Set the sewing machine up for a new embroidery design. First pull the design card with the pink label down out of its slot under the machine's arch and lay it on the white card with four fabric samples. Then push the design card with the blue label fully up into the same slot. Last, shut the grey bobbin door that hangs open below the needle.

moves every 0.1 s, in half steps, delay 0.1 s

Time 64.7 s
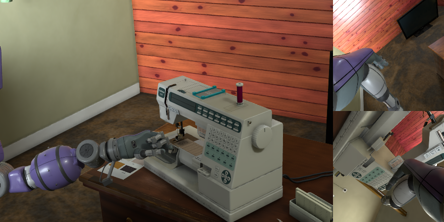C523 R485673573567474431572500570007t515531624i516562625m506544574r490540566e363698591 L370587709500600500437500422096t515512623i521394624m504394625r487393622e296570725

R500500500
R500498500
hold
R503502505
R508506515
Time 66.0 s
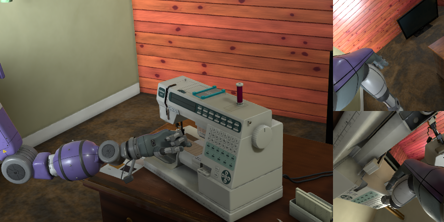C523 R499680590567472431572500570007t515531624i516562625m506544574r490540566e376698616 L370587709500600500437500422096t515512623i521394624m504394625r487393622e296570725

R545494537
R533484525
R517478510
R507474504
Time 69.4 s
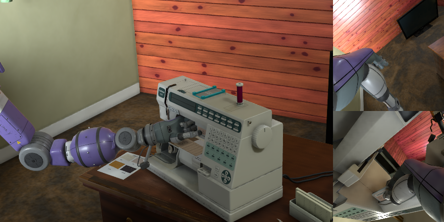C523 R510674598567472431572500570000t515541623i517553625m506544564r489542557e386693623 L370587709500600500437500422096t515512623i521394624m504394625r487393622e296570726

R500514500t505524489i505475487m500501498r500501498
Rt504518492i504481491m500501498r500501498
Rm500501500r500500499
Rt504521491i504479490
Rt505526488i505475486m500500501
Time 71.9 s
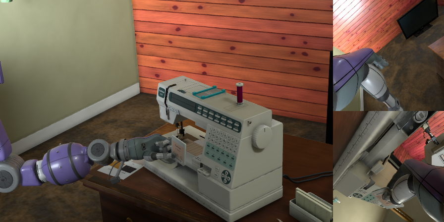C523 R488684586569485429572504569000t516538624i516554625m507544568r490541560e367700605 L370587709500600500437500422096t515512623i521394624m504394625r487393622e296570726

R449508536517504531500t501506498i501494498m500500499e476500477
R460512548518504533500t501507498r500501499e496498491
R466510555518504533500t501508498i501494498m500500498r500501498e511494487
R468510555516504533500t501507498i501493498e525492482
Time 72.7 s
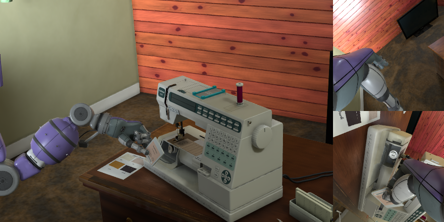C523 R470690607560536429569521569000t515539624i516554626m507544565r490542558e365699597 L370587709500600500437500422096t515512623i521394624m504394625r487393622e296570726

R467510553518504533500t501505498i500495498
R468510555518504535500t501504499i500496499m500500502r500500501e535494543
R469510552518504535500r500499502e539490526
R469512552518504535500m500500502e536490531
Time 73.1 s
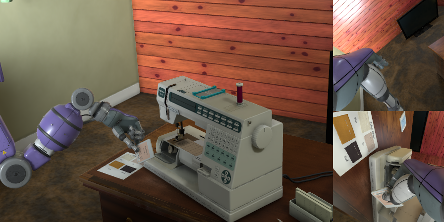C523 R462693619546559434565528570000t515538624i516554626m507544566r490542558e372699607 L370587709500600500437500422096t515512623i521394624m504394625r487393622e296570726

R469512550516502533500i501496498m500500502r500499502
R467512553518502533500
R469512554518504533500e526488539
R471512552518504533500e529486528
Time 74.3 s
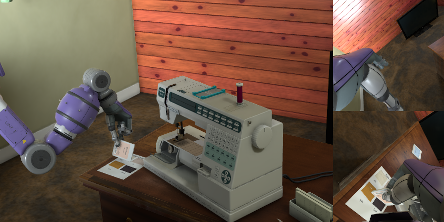C523 R446700644504589454551538577000t515538625i517554625m507544568r490541560e389692612 L370587709500600500437500422096t515512623i521394624m504394625r487393622e296570726

R502504500500502500500
R500508500496504499500
R500514502493504497500
R500518502491504496500
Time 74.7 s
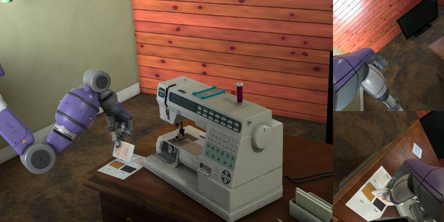C523 R446701644503588452553539575000t515538625i517554625m507544568r490541560e389692612 L370587709500600500437500422096t515512623i521394624m504394625r487393622e296570726

R500520502491506496500
R499520502491506496500
R499520502491506498500
R499518502493506497500
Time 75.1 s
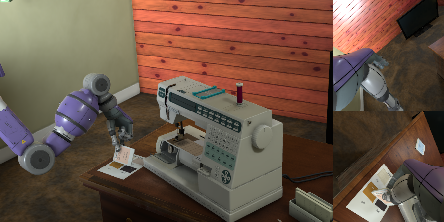C523 R446705644503584446557543570000t515538625i517554625m507544568r490541560e388692612 L370587709500600500437500422096t515512623i521394624m504394625r487393622e296570726

R500512502495504497500
hold
hold
hold
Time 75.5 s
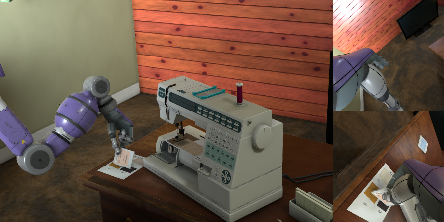C523 R446708645503582443559544568000t515538625i517554625m507544568r490541560e387693612 L370587709500600500437500422096t515512623i521394624m504394625r487393622e296570726

R502498501t501503499i500498499
R503498505t500501500i500499500
R506498507t500499500i500501500
R506498509t500498500i500501500
R509502512t500497500i500502500
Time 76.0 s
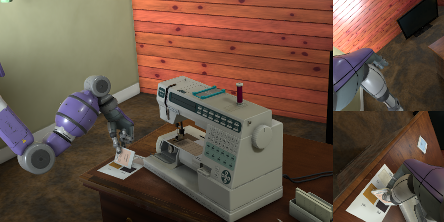C523 R447707645503582443559544568000t515538625i516555626m507544568r490541560e388692612 L370587709500600500437500422096t515512623i521394624m504394625r487393622e296570726

R509510514t500497500i500503500
R509516512t500493500i499507500m500500502r500500502
R509514510i499507500r500499504
R509514510500500500500m500500502r500499504
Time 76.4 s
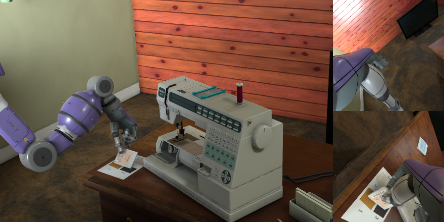C523 R449709648503582443559544568003t515534625i516559625m507544569r490541561e388692614 L370587709500600500437500422096t515512623i521394624m504394625r487393622e296570726

R509512512m500500502r500500503
R509510514m500500502
R509506514m499500502r500500501
R512500516m499500502
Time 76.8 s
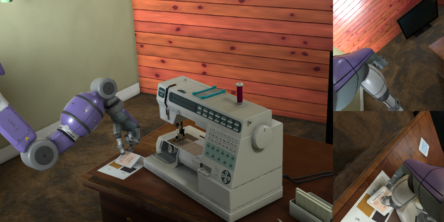C523 R451712651503582443559545567009t515530625i516564625m507544571r490540565e389691616 L370587709500600500437500422096t515512623i521394624m504394625r487393622e296570726

R512494516
R508494508
R503498503m500499501
hold
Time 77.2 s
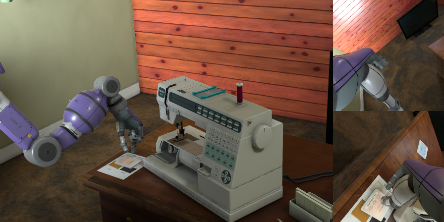C523 R453711653503582443559545567010t515529625i516564625m506544573r490540566e391690619 L370587709500600500437500422096t515512623i521394624m504394625r487393622e296570726

hold
R502488501t500498500i500503500
R506476507t500492500i500508500
R521468520503496497500t500487500i499513500
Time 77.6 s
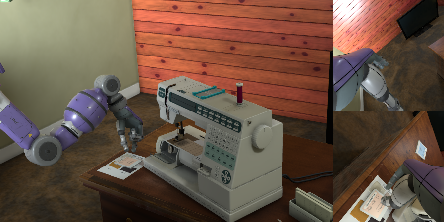C523 R454709654503582443559544568011t515528625i516565625m506543574r490540566e392690619 L370587709500600500437500422096t515512623i521394624m504394625r487393622e296570726

R536468533509490496500t500484500i499516500
R552480546513484493500t500483500i500517500
R562498553517480492500i500512500
R567506558520480489500
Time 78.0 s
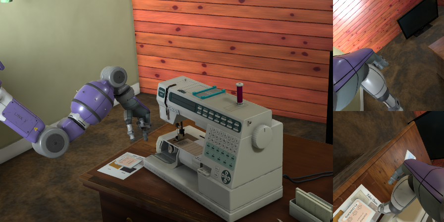C523 R463704662511586450554537575040t515509625i515585626m506543574r490540566e397685623 L370587709500600500437500422096t515512623i521394624m504394625r487393622e296570726

R569506558522480489500
R569506558520478489500
R571506557520478487500
R568506556520478487500
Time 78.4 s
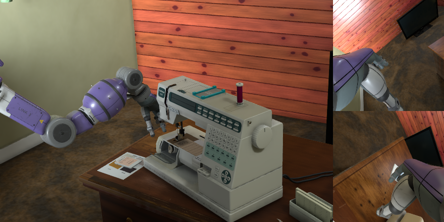C523 R479706675524591465543522587046t515505625i515589626m506543574r490540566e402680628 L370587709500600500437500422096t515512623i521394624m504394625r487393622e296570726

R569506558522478489500
R564506555520480489500
R561506550518480490500
R544506537514486491500
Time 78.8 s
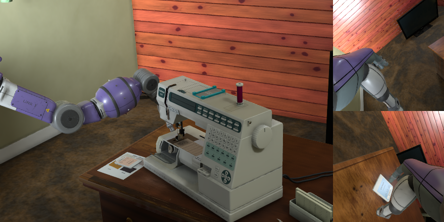C523 R494707688535592482531506595046t515505625i515589626m506543574r490540566e409671634 L370587709500600500437500422096t515512623i521394624m504394625r487393622e296570726

R528504522509492494500
R512502509
hold
hold
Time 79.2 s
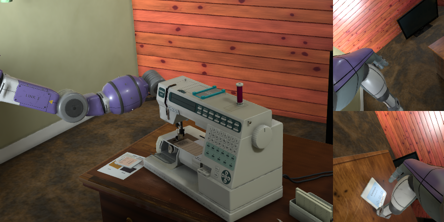C523 R499708692539592489526501597046t515505625i515589626m506543574r490540566e413663638 L370587709500600500437500422096t515512623i521394624m504394625r487393622e296570726

R500514500502498500500
R500526502
R500530500
R498526500
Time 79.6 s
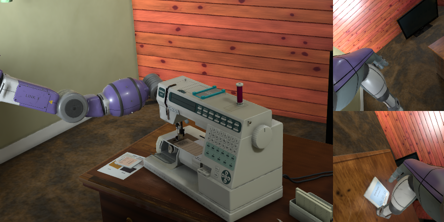C523 R499711692539592490525500597046t515505625i515589626m506543574r490540566e412663638 L370587709500600500437500422096t515512623i521394624m504394625r487393622e296570726

R498522500
R500518500
R500510500
hold
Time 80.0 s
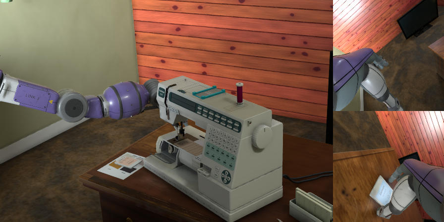C523 R499715692539592490525500597046t515505625i515589626m506543574r490540566e412663639 L370587709500600500437500422096t515512623i521394624m504394625r487393622e296570726

R500504500
hold
Rt501505500i500494500
R500506500t502522499i502478499m500500498r500500498
Rt503539493i503462493m500500497r500500497
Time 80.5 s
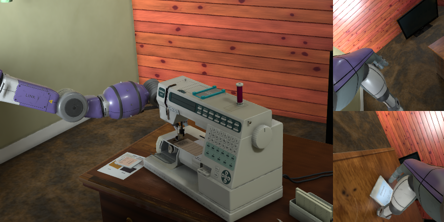C523 R499715692539591490525500597043t514506625i515586626m506543574r490540565e412663639 L370587709500600500437500422096t515512623i521394624m504394625r487393622e296570726

Rt505549485i505454484m500500497
R500510498t505538486i505465486m500500497r500500497
Rt504530491i503472491m500500497r500500497
Rt503521495i501480495m500500497
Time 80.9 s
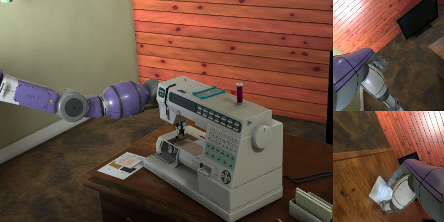C523 R499715692540591491525499597023t513520624i514573625m506543570r490540562e412663639 L370587709500600500437500422096t515512623i521394624m504394625r487393622e296570726

Rt503512498i502488498m500500497r500501497
Rt502503500i501497500m500500497
Rt502501500i501499500m501500497r500501497
Rt502500500i501500500m500501498r500501499
Rt502499500i501501500m500501501r500500501
R495508497501508506500m500500504r500500504
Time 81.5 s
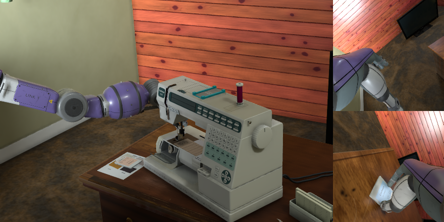C523 R499715692540591491525499597023t513520624i514573625m506544565r490542557e412663639 L370587709500600500437500422096t515512623i521394624m504394625r487393622e296570726

R490508494502520510500t502498500i500502500m500500505r500499504
R486508493503528514500m500500504r500499504
R484508493506532515500m500500503
R484508493506532517500r500500502
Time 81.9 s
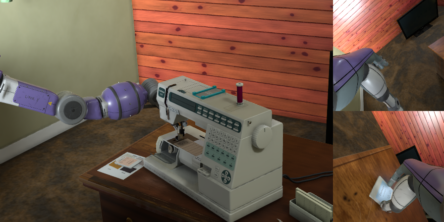C523 R498715691533594488537499593024t513520624i515574625m506544570r490541562e411665639 L370587709500600500437500422096t515512623i521394624m504394625r487393622e296570726

R482508492508532517500t502500500i500499500m500500502
R484508491508532515500
R484508491508534515500r500500501
R484508491510534516500t503499501e481518508
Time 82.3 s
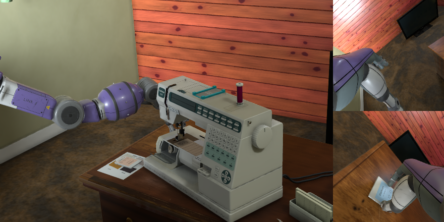C523 R494715690521597488557498582024t512521624i514575625m506544572r490541564e408669639 L370587709500600500437500422096t515512623i521394624m504394625r487393622e296570726

R483510490511534514500e479520507
R483510490511534514500e480520503
R481510490511534514500
R481510490513534511500
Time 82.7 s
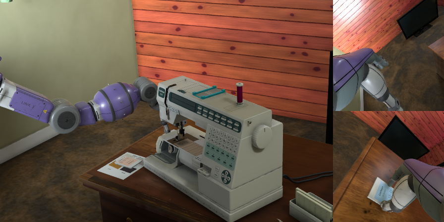C523 R491715689509599493576498565024t512521624i514575625m506544572r490541564e405672640 L370587709500600500437500422096t515512623i521394624m504394625r487393622e296570726

R481512490512532509500
R481512488512534509500
R481512488514534509500
R481512488514532509500
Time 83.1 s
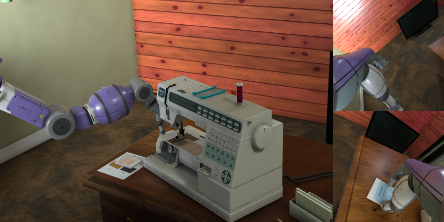C523 R487715687501600502590498544024t513521624i514575625m506544572r490541564e400677640 L370587709500600500437500422096t515512623i521394624m504394625r487393622e296570726

R481512490514532509500e474524496
R479512490512534506500e476524487
R477512489509536504500e476524483
R477512491509536504500e478524485
